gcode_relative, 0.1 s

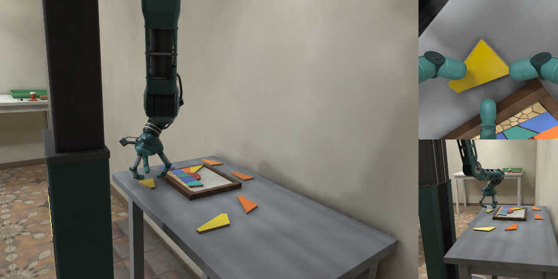R 139 280 826, 1 3 -100, 92 40 2, 48, tips 0 -33 137, 28 16 137, -28 16 136. Base. Camera -176 -701 1230, 47 84 -25, 88 -48 4

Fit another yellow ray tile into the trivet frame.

G91 G1 X-0.3 Y-0.7 Z-0.7 A-0.2 B0.0 C0.1 S47.8
